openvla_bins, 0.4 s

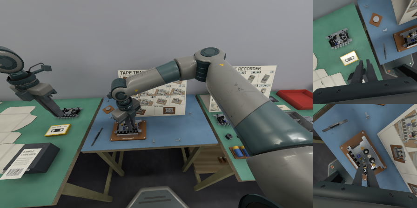R -137 129 584, 0 71 70, 63 -55 56, 13. L -475 47 504, 0 71 70, 99 12 -12, 14. Base. Camera 558, 0 -71 -70

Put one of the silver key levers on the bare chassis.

130 120 118 128 126 126 27 128 128 128 128 128 128 28 128 128 128
